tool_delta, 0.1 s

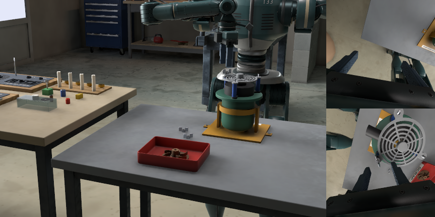R 237 340 1721, -1 100 0, 24 0 -97, 52. L 685 289 1665, 0 100 0, -97 0 24, 110. Base. Camera 599, 0 29 96, 100 0 0

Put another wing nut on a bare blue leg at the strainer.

R461519501500500527500 L500500500 B500500500
